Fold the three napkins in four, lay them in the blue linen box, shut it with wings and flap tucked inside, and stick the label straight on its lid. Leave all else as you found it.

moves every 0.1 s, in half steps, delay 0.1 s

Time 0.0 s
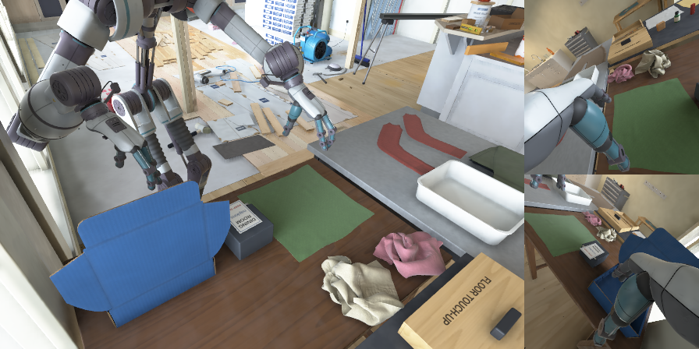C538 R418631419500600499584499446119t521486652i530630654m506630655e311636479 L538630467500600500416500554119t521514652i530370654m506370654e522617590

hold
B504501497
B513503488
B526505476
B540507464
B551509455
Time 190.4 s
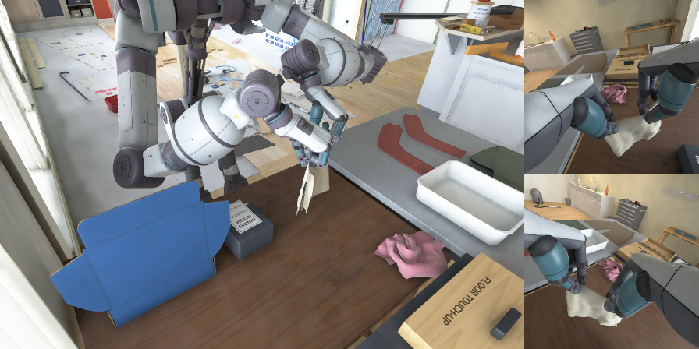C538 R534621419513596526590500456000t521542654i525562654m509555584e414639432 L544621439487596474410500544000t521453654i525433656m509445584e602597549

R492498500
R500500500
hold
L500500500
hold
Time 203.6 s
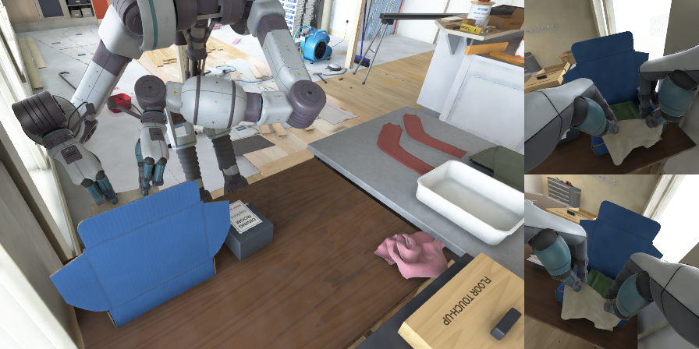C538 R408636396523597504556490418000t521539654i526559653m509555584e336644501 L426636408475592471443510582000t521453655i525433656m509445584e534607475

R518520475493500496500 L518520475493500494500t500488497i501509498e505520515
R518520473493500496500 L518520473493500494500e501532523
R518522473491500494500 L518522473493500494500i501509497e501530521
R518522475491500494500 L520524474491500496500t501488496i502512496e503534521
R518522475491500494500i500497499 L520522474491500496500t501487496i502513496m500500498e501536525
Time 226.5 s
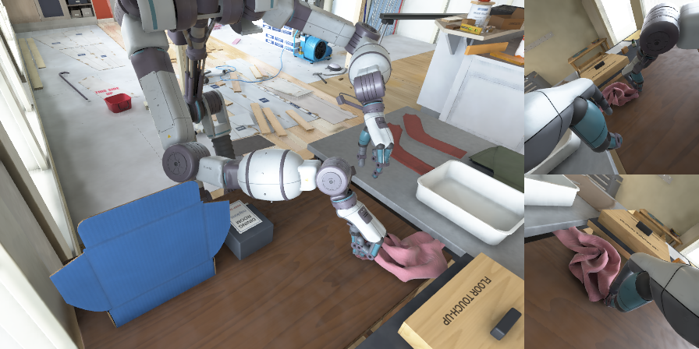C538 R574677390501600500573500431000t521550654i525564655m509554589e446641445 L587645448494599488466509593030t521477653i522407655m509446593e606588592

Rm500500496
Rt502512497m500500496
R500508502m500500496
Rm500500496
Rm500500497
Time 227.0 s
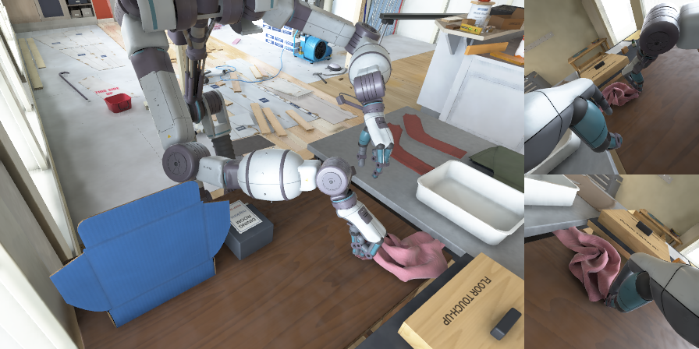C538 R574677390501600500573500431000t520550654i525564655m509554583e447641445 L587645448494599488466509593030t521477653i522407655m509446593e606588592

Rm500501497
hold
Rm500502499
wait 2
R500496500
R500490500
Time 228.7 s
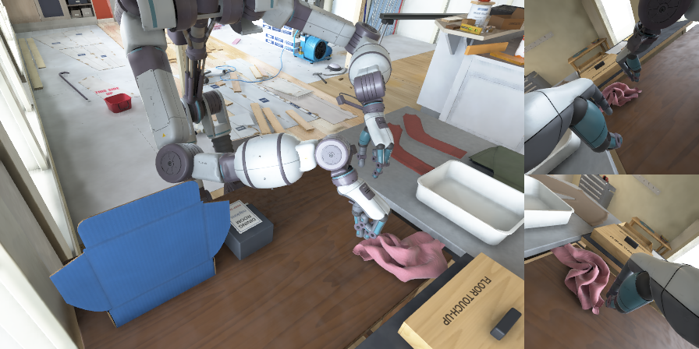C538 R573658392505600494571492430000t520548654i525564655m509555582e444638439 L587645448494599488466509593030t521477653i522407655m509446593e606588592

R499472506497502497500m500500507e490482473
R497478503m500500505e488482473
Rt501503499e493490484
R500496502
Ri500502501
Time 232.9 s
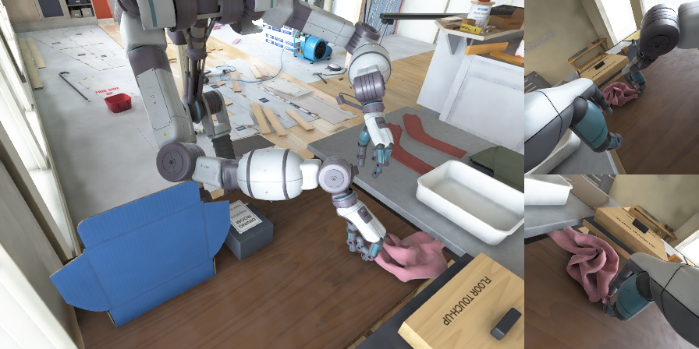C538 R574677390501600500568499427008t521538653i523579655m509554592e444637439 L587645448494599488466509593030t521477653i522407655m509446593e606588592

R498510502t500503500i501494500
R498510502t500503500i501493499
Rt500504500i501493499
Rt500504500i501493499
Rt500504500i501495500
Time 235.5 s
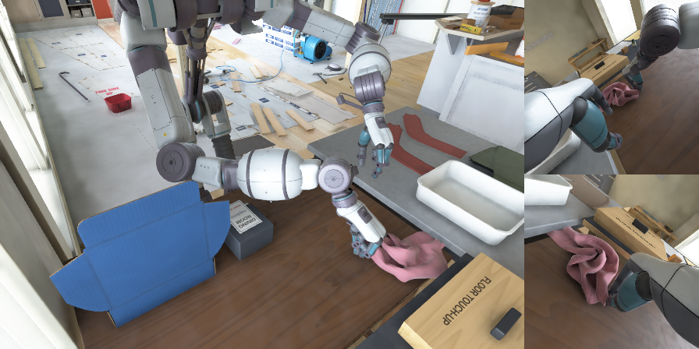C538 R574677390501600500568499427000t521551653i525566655m509556579e444637439 L587645448494599488466509593030t521477653i522407655m509446593e606588592

R500496500
R500490500
R502482500
R502478500
R502474500
R502476500
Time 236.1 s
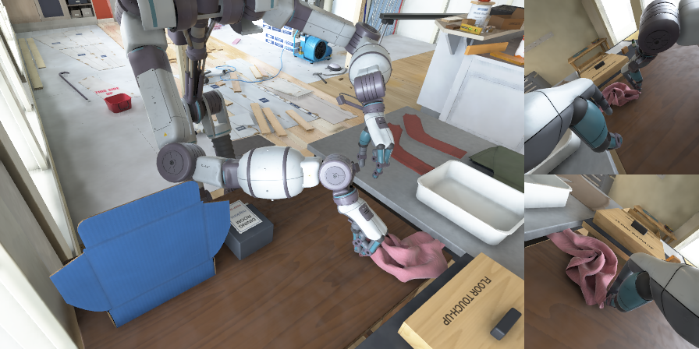C538 R574674391501600500568499427000t521552653i525566655m509556579e445637438 L587645448494599488466509593030t521477653i522407655m509446593e606588592

R502486500
R500496500
hold
hold
hold
R502486500
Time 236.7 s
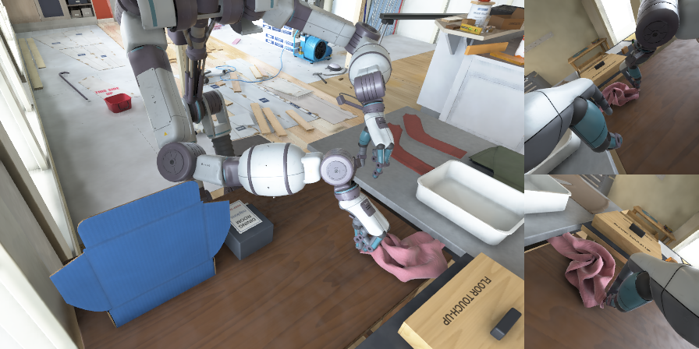C538 R574670391501600500568499427000t521552653i525566655m509556579e445636438 L587645448494599488466509593030t521477653i522407655m509446593e606588592

R506470501498500500500
R508458502497500497500
R505460503497500497500
R505460503497500497500
R506460501
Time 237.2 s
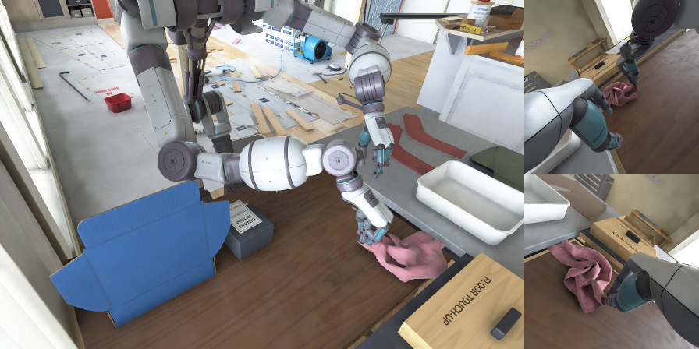C538 R575662391502600498568497427000t521552653i525566655m509556579e446635437 L587645448494599488466509593030t521477653i522407655m509446593e606588592

R506460501496500499500
R504458501497500497500e503488488
R503456503497500497500e501488488
R502456500497502497500
R503456503495502497500
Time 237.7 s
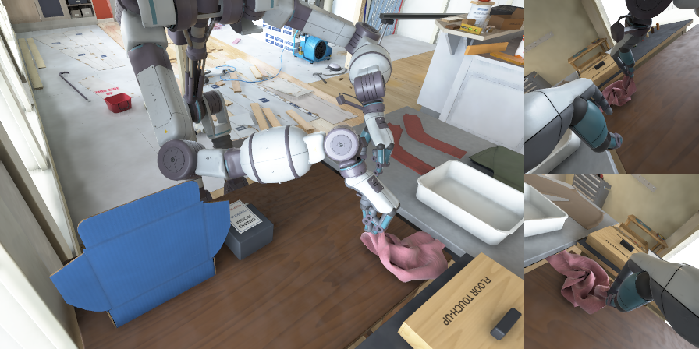C538 R577652391504600495568493427000t521552653i525566655m509556579e447632435 L587645448494599488466509593030t521477653i522407655m509446593e606588592

R503456503495502495500
R503454505493500494500
R502452502493502494500
R502452502493502494500
R502450502495502495500
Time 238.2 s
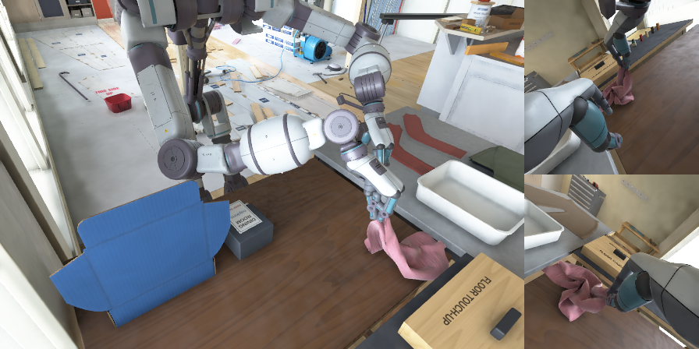C538 R577640392509599489566486426000t521552653i525566655m509556579e448631433 L587645448494599488466509593030t521477653i522407655m509446593e606588592

R502450502495502495500
R502448502495502495500e503486488
R502450502493502494500
R500448502493500494500
R500450502493502494500
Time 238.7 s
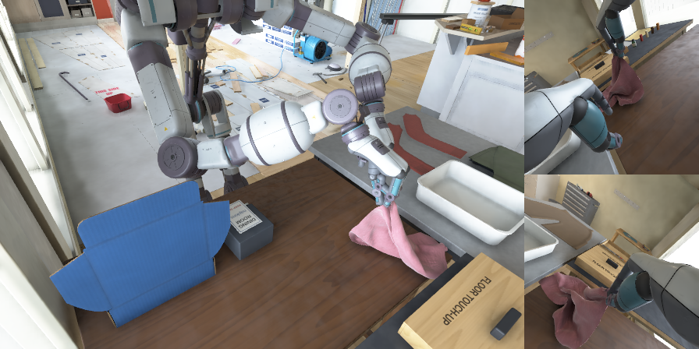C538 R578627392514598484564479426000t521552653i525566655m509556579e449628431 L587645448494599488466509593030t521477653i522407655m509446593e606588592

R500446502491502494500e495478474
R498446502492502492500e486466462
R494446501490502492500e485470466
R491446502492502492500e492484482
R490450506492502492500e496494491
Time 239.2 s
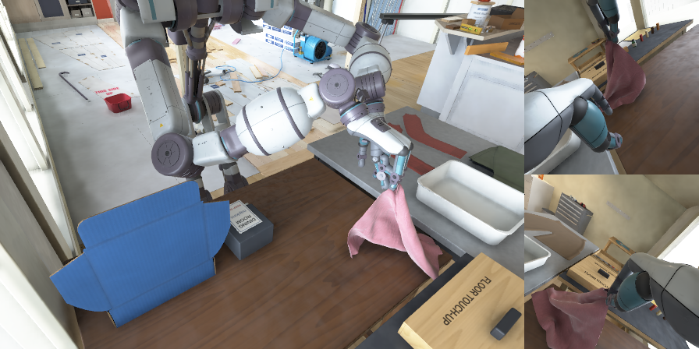C538 R577613392520595476561469427000t521552653i525566655m509556579e447622425 L587645448494599488466509593030t521477653i522407655m509446593e606588592

R489448504490502492500e494494490
R488446506490502492500
R487448505490502492500
R485448505492502492500
R484450507491502494500
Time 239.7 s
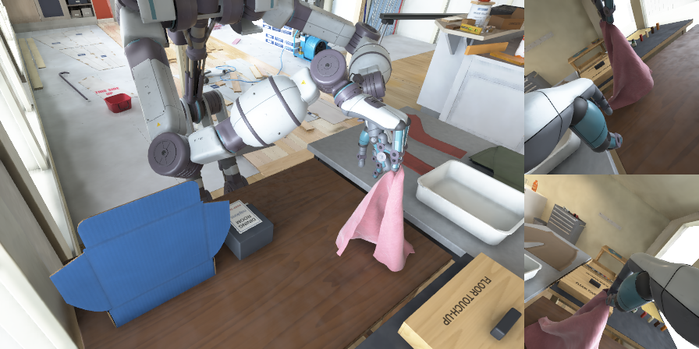C538 R575600393526591468557458429000t521552653i525566655m509556579e446621423 L587645448494599488466509593030t521477653i522407655m509446593e606588592

R484452507491502494500
R486454507490502492500
R486456507490502492500e499504504
R484456507491502494500e503504505
R484456507491504494500e502498500
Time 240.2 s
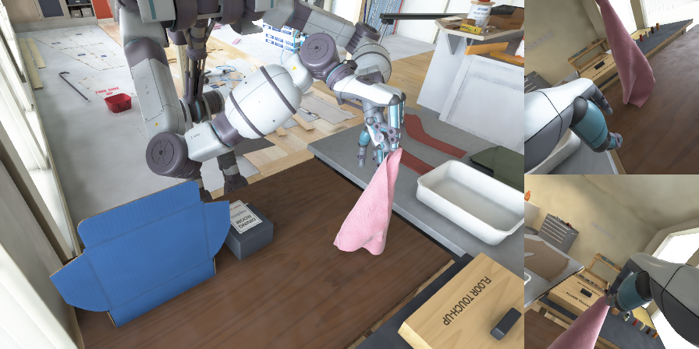C538 R571588395531586460553449432000t521552653i525566655m509556579e445620422 L587645448494599488466509593030t521477653i522407655m509446593e606588592

R484458507491504494500
R484458509491502494500
R482460508491502494500
R482460508491502494500
R481464510491502494500
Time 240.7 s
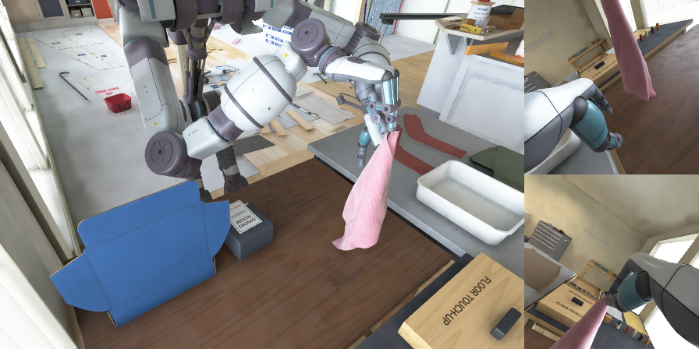C538 R567577397535581453549441435000t521552653i525566655m509556579e445619422 L587645448494599488466509593030t521477653i522407655m509446593e606588592

R479464510493502494500
R479466510493504494500
R479464510491502494500e494492490
R479466512491502494500e492490488
R477466509491502494500
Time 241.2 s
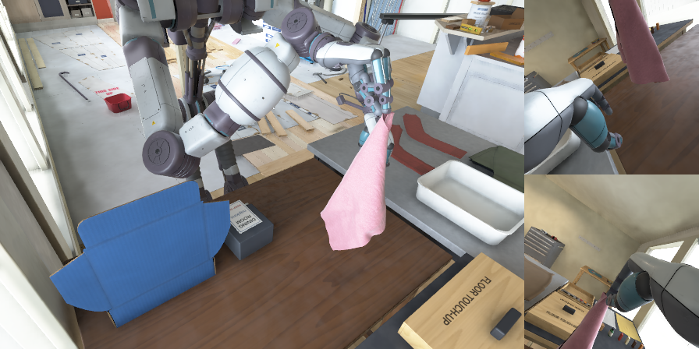C538 R562568399538575447545434439000t520552653i525566655m509556579e444618421 L587645448494599488466509593030t521477653i522407655m509446593e606588592

R477466509493502494500
R479470510493502494500
R486480507
R495492503
hold
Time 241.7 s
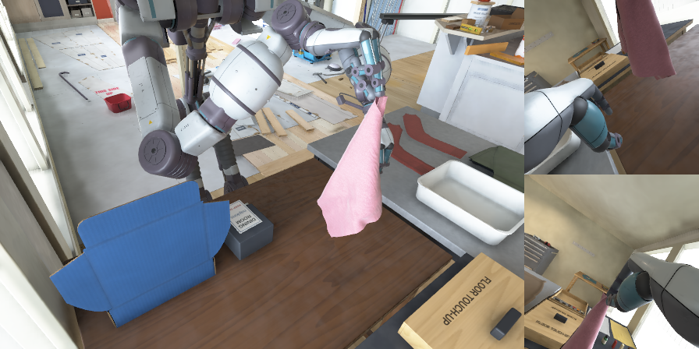C538 R557561401540571442541429442000t520552653i525566655m509556579e442617419 L587645448494599488466509593030t521477653i522407655m509446593e606588592

hold
hold
hold
hold
hold
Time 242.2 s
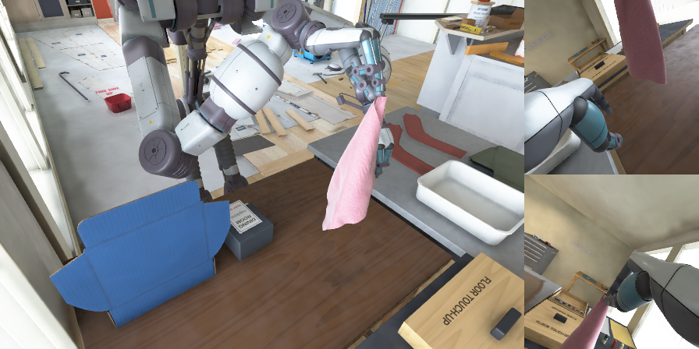C538 R557561401540571442541430442000t520552653i525566655m509556579e442617419 L587645448494599488466509593030t521477653i522407655m509446593e606588592

hold
hold
hold
hold
hold
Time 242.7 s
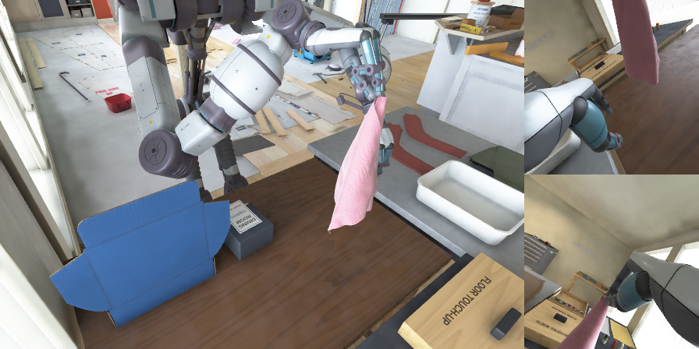C538 R557561401540571442541430442000t520552653i525566655m509556579e442617419 L587645448494599488466509593030t521477653i522407655m509446593e606588592

hold
hold
hold
hold
hold
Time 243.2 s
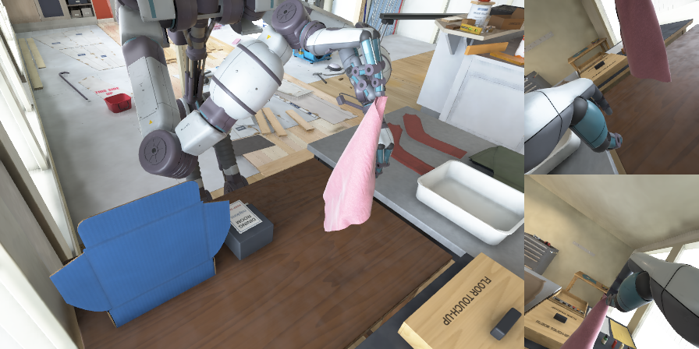C538 R557561401540571442541430442000t520552653i525566655m509556579e442617419 L587645448494599488466509593030t521477653i522407655m509446593e606588592

hold
hold
hold
hold
hold
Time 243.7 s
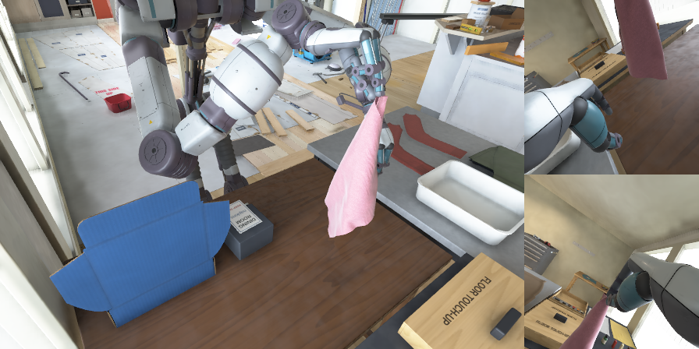C538 R557561401540571442541430442000t520552653i525566655m509556579e442617419 L587645448494599488466509593030t521477653i522407655m509446593e606588592

hold
hold
hold
hold
hold
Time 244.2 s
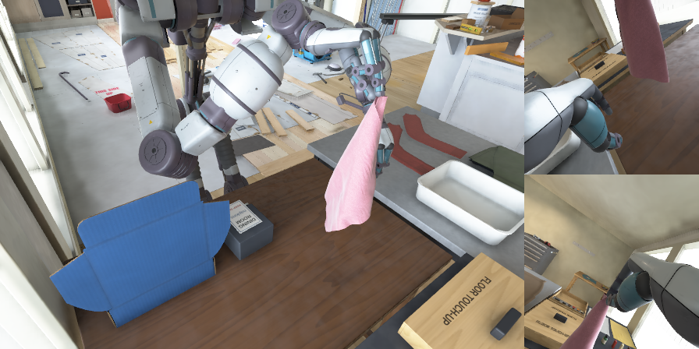C538 R557561401540571442541430442000t520552653i525566655m509556579e442617419 L587645448494599488466509593030t521477653i522407655m509446593e606588592

hold
hold
hold
hold
hold
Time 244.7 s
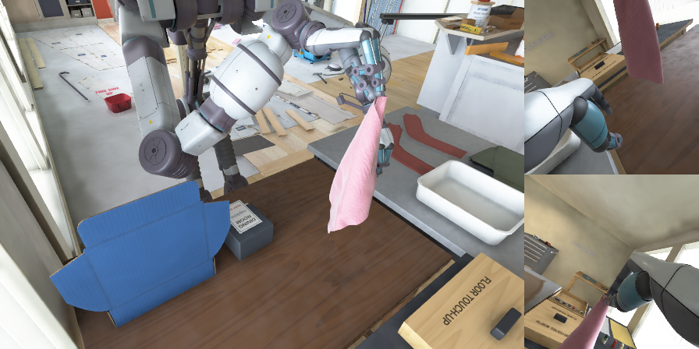C538 R557561401540571442541430442000t520552653i525566655m509556579e442617419 L587645448494599488466509593030t521477653i522407655m509446593e606588592

hold
hold
hold
hold
hold
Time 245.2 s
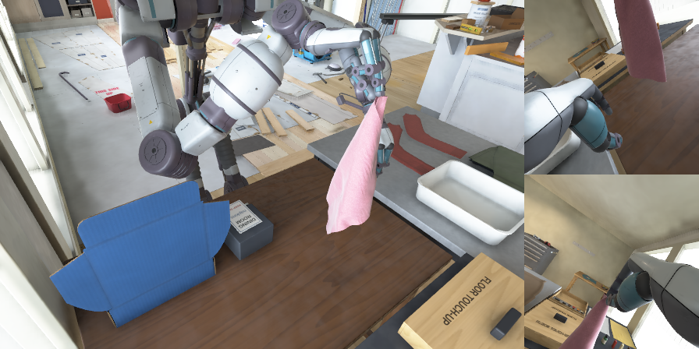C538 R557561401540571442541430442000t520552653i525566655m509556579e442617419 L587645448494599488466509593030t521477653i522407655m509446593e606588592

hold
hold
hold
hold
hold
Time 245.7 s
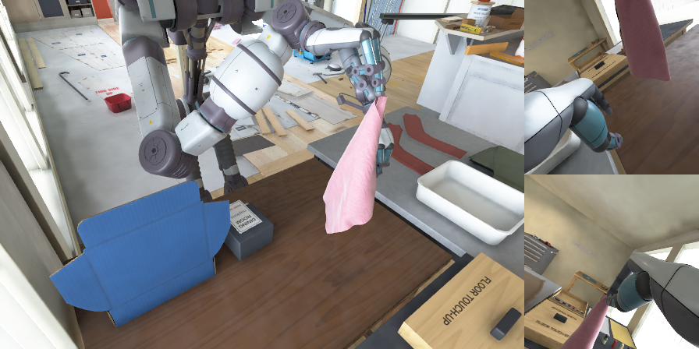C538 R557561401540571442541430442000t520552653i525566655m509556579e442617419 L587645448494599488466509593030t521477653i522407655m509446593e606588592

hold
hold
hold
hold
hold
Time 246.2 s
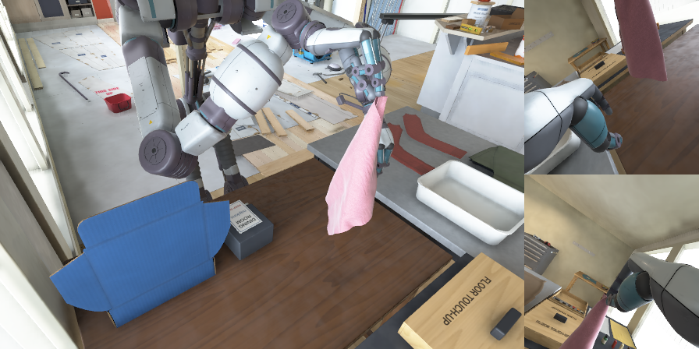C538 R557561401540571442541430442000t520552653i525566655m509556579e442617419 L587645448494599488466509593030t521477653i522407655m509446593e606588592

hold
hold
hold
hold
hold
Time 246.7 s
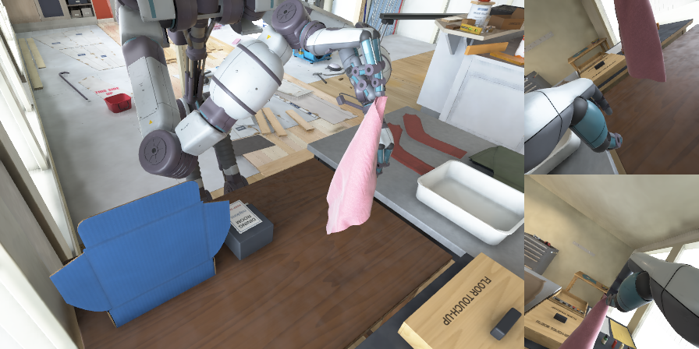C538 R557561401540571442541430442000t520552653i525566655m509556579e442617419 L587645448494599488466509593030t521477653i522407655m509446593e606588592

hold
hold
hold
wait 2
R500500500500496500500 L498496500497496503500
R498500500500492500500 L498490500494490507500
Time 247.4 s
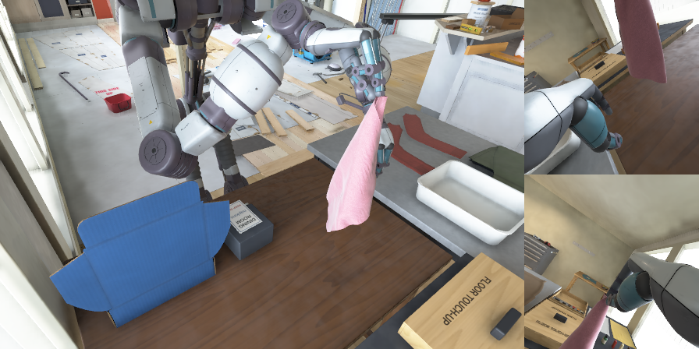C538 R557561401540571442541430442000t520552653i525566655m509556579e442617419 L587645448494599488466509593030t521477653i522407655m509446593e606588592

R498500498500490500500 L498488498492486508500
R498498498500490500500 L497486497490486508500
R498500498500488500500 L497486497490486510500
R498500498500488500500 L497486497490486510500
R498500498502488500500 L496488499490484510500
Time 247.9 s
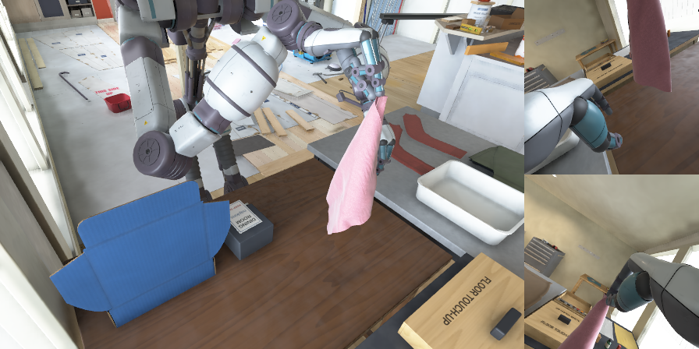C538 R557561401544571445546430445000t520552653i525566655m509556579e438617418 L586642447489598481455512589030t521477653i522407655m509446593e605589594

R498498498502488500500 L495486497488484510500
R498500498502486500500 L497486497487482511500
R498500498500486500500e472494488 L497484497489482512500
R499500496500486500500 L496484499489482512500
R499500496500486500500 L495482497487482511500
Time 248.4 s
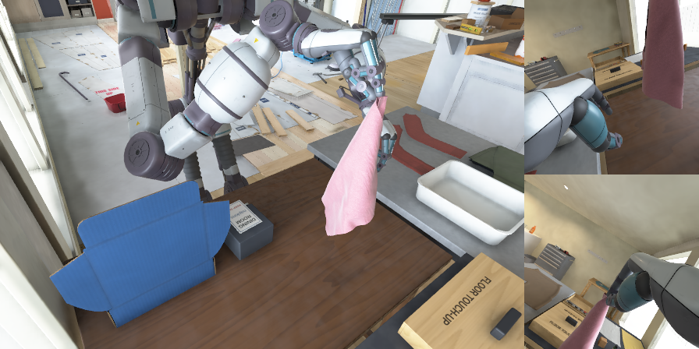C538 R557561401550572451552430450000t520552653i525566655m509556579e433617416 L585638446483594470442515580030t521477653i522407655m509446593e604591597

R499500496502484500500 L495484497485480511500
R499500496502484500500 L495482497485480513500
R499500496500484500500 L493482496487480513500
R499500496500484500500 L495482497487480513500
R499500496502484500500 L493484496487480513500e491516504
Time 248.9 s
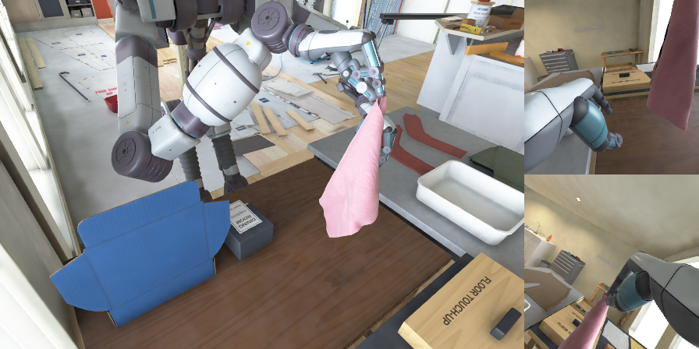C538 R557561400555572458558431457000t520552653i525566655m509556579e427615413 L584633445479587456428517567030t521477653i522407655m509446593e602594600

R499500496502484500500 L493482496485478513500e491516504
R499500496502484500500 L493482496485478513500
R499502496500484500500 L495484497487480513500
R498498498500484500500 L495484497487480513500
R499498496502484500500 L495484497487480511500
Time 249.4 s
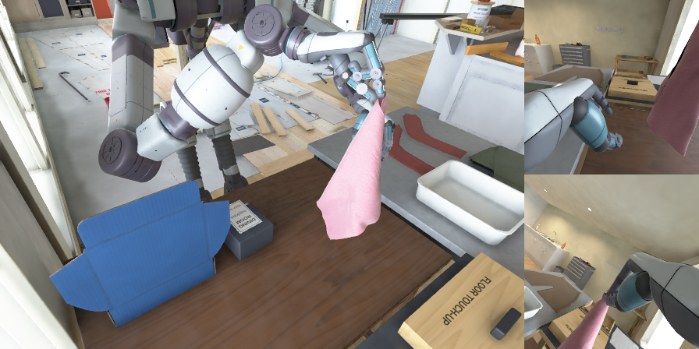C538 R557561399559573466564432465000t520552653i525566655m509556579e420613411 L582628443478579442415514551030t521477653i522407655m509446593e599599601

R499498496502484500500 L492486498487482511500
R501500496502486500500 L493484496487482511500
R498500498500486500500 L493486496487482511500
R500500498500486500500 L493486496490484510500
R499500496500488500500 L495488497490484510500
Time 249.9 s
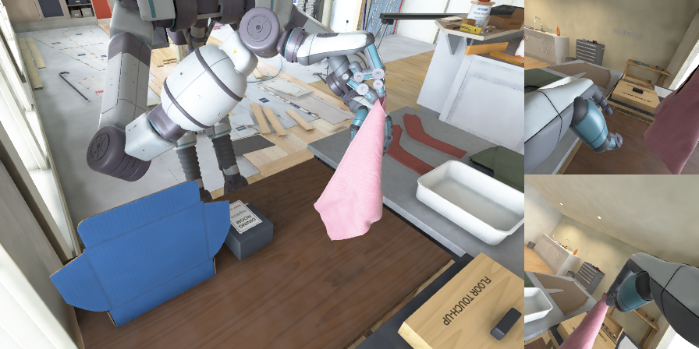C538 R557561399563574475569432473000t520552653i525566655m509556579e415610409 L580624442481569431407509535030t521477653i522407655m509446593e596606600

R501500496502488500500 L495486497490484510500
R499500496502488500500 L495488497490484508500
R500500498502488500500 L495490497490486508500
R498500498500490500500 L495490497490486508500e490522488
R498498498500490500500 L497490497492488508500
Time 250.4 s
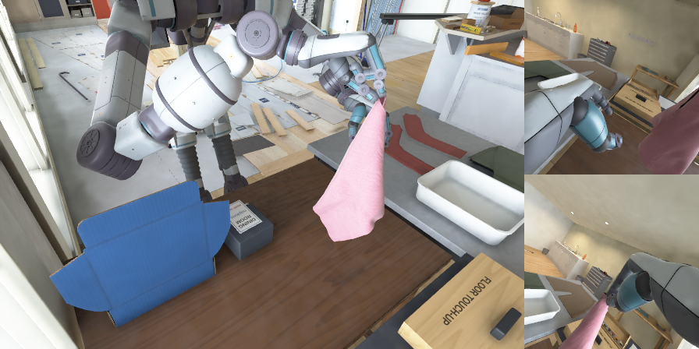C538 R557561398565574482571433480000t520552653i525566655m509556579e411607407 L579620441485561423402503522030t521477653i522407655m509446593e592613598

L496492499495492505500
R500498498
hold
hold
hold
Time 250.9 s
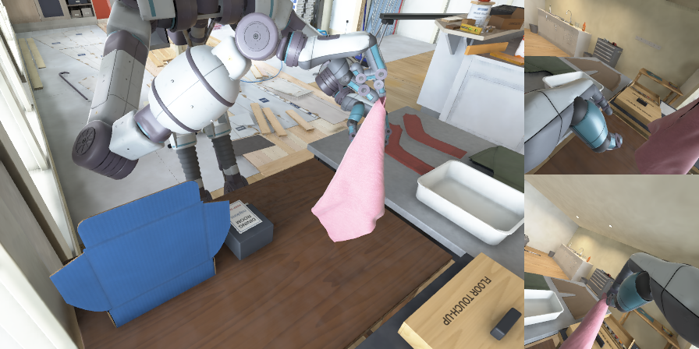C538 R557561398565574485572433483000t520552653i525566655m509556579e410606406 L579619441487558419401500516030t521477653i522407655m509446593e591615596

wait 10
R500500500500502500500 L497500495498496500500
L492500490496492499500
R500502502500504500500 L489502487494488501500
R500500502500506500500 L487502485494484501500
R500500502500506500500 L485502482492480498500
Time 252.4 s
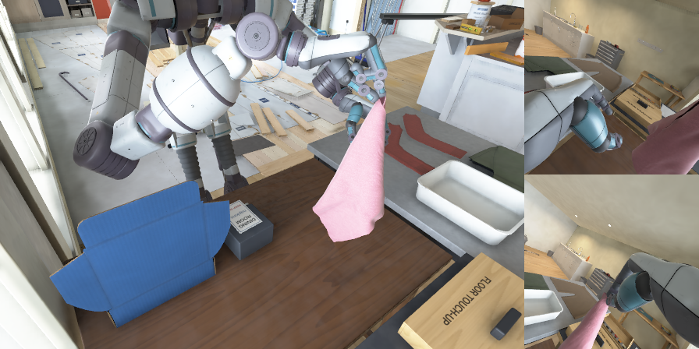C538 R557561398565574484572433482000t520552653i525566655m509556579e411606406 L578619439491556418401501512030t521477653i522407655m509446593e589620593

R500498502500506500500 L484502480490478498500
R500500500500508500500 L483502476490476498500
R502500502500508500500 L479502473490474500500e455554437
R502500500500510500500 L479502473488474499500e454552432
R502500500500510500500 L479500473488474497500e451550434
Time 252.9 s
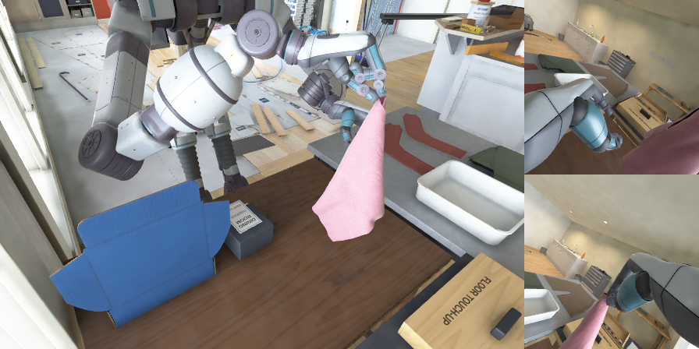C538 R557561398564574480571433477000t520552653i525566655m509556579e413608407 L575619434507549413400501493030t521477653i522407655m509446593e579633580

R502504502500508502500 L479504475490474498500e449548435
R500498502498506502500 L483498476488476497500e452538438
R498498502500506500500 L484502480490480498500e460530450
R500502502500506500500 L487504483492482498500e464524457
R502498502500506500500 L489498485494486499500e472516461
